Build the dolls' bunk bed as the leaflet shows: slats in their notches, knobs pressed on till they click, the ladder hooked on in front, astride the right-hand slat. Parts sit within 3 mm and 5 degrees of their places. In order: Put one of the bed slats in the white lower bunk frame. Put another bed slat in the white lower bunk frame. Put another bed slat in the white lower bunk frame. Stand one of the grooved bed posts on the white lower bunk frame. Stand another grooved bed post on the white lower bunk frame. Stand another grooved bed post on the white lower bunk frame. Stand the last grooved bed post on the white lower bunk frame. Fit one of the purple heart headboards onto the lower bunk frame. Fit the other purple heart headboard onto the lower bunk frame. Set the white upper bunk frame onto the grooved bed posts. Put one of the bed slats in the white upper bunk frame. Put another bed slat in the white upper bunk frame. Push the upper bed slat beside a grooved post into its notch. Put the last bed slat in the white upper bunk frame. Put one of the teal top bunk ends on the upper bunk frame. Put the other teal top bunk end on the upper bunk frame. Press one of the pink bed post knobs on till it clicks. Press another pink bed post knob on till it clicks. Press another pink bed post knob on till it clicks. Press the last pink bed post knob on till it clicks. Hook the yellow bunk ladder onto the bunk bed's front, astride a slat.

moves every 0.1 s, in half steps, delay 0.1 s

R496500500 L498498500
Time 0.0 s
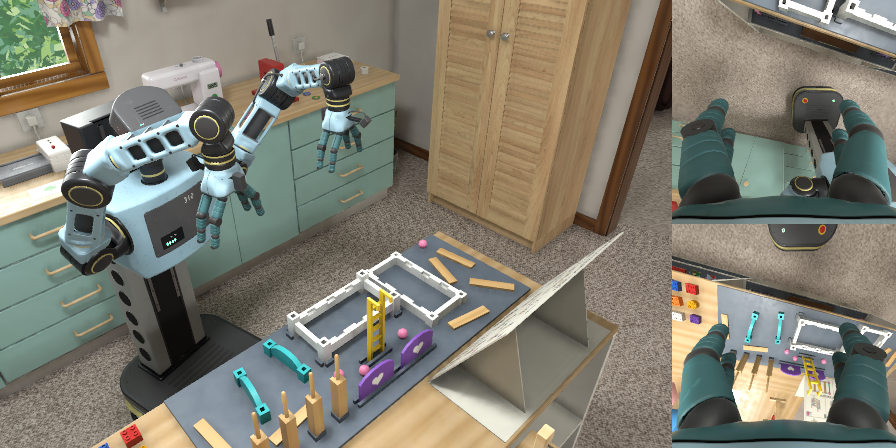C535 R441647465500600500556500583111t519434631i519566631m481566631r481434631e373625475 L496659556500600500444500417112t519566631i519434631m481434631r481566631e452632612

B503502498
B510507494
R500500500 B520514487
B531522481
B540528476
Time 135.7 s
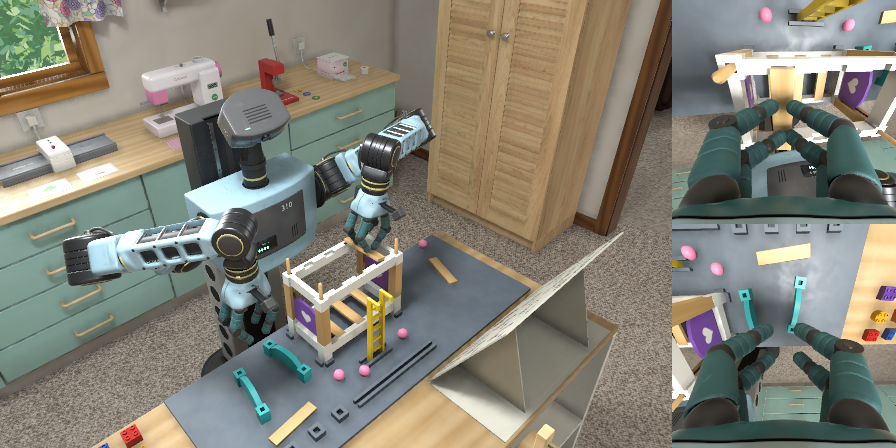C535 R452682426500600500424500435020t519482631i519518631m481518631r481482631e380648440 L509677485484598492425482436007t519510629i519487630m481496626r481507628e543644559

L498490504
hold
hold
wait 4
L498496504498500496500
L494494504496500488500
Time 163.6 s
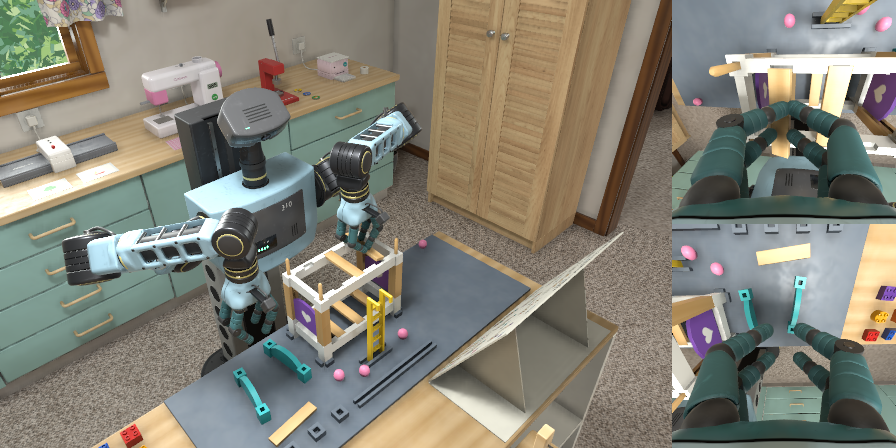C535 R452682426500600500424500435020t519482631i519518631m481518631r481482631e380648440 L507677484508599508424512437000t519509628i519498625m481484631r481511629e532636549

hold
L500500502498502500500
L500502502496504498500
L500504504494504496500
L500506504
L500508502496500494500
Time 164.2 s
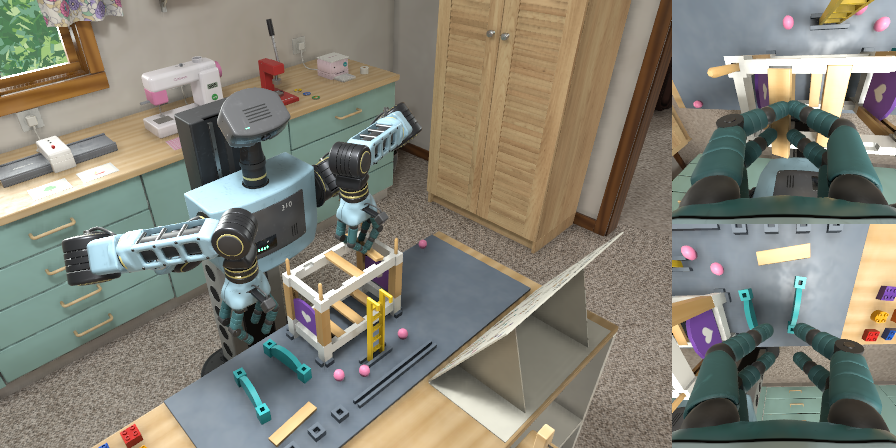C535 R452682426500600500424500435020t519482631i519518631m481518631r481482631e380648440 L507677484510599506423511438000t519509628i519498625m481485631r481511629e533636549

L500508500496500494500
L500506498498498494500
hold
Lm500527485
hold
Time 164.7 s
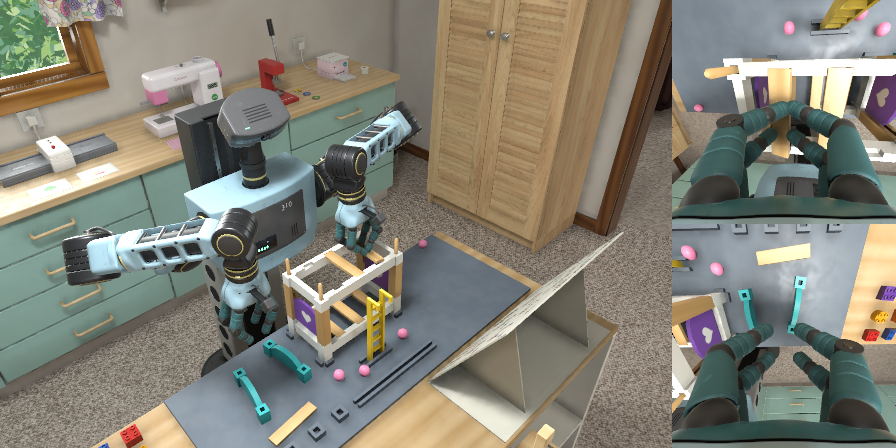C535 R452682426500600500424500435020t519482631i519518631m481518631r481482631e380648440 L507678483513599505423513437000t519509628i519498625m481485631r481511629e532636549

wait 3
L500500504498500496500
L500502502496500494500r500486495
L498504504494498492500
L498504504492498492500i500509495m500527484r500486494
L498504506m500522489r500480489
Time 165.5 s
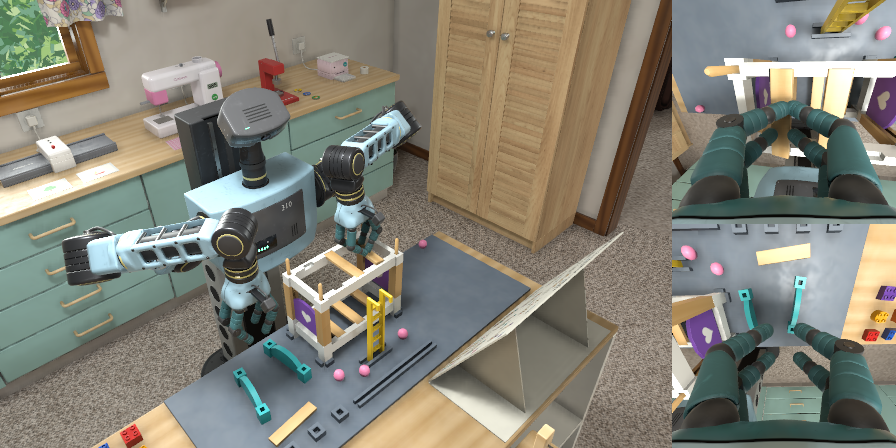C535 R452682426500600500424500435020t519482631i519518631m481518631r481482631e380648440 L507679483516599503424514437000t519509628i519498626m481486630r481512630e532635549

L500502506498500496500
L500504504506500490500
L498506502514500482500
L494510498521500477500
L492514498523500475500e447484457
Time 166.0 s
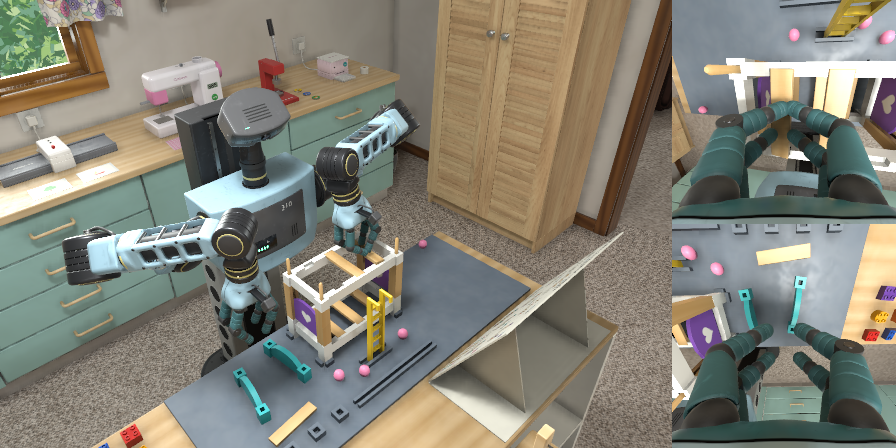C535 R452682427500600500424500435020t519482631i519518631m481518631r481482631e380648440 L507679484522597504425519436000t519508628i519498626m481485631r481511629e530634549

L494514498521500479500e449482467
L498512500t500490496i500512494m500520490r500484492e459482481
L500508502506500492500t500489496m500515492
Lt500502503i500494505m500497503r500511505
Lt500501503i500495505m500497504
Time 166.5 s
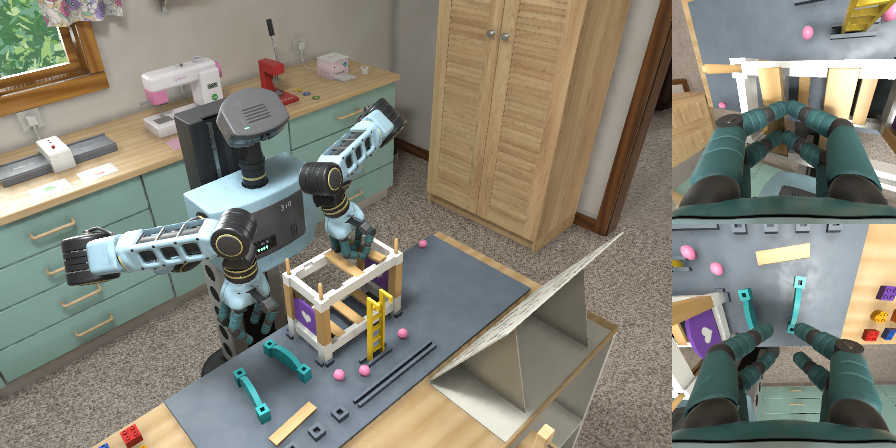C535 R452682426500600500424500435020t519482631i519518631m481518631r481482631e380647440 L506681483534593515429536440000t519508628i519497626m481493627r481504626e522631543

Lt500499502
Lt500496500i500498503m500499502
L502500502t500495500i500499503m500501502r500502501
Lt500495500i500500503
Li500500502m500502501
